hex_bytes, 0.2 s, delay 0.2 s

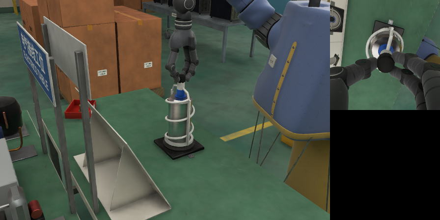R 66 410 1126, 0 100 -1, 72 1 69, 21, tips 0 -23 176, 15 21 177, -15 19 177. Camera 720, 1 44 90, 100 -1 0

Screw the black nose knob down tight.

8098057FE7FC803CA9F658007F380080080C800800800800
